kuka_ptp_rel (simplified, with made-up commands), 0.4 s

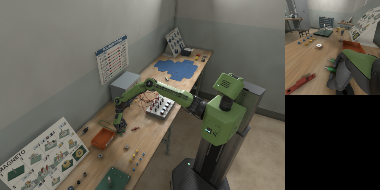R joints -48 104 61 61 109, 410 -532 4, -13 43 -90, 96 28 0, 13, tips 17 27 107, 18 67 108, 7 44 74, -10 40 66. Torso joints 562. Base. Camera 921 276 1059, -52 -60 -61, -74 67 -1

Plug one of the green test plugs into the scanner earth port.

PTP_REL {A1 -0.26, A2 -0.24, A3 0.20, A4 -0.34, A5 -0.33}
GRIP(13.5)
